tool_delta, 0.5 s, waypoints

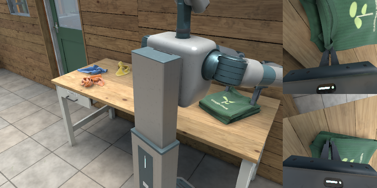R 731 787 1299, -18 98 -10, -85 -21 -49, 9. L 629 785 1504, -18 98 -11, -85 -21 -49, 8. Base. Camera 1648, -1 47 88, 100 3 0

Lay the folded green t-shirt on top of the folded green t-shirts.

R501496501504501500515 L500494502504500500513 B500500500
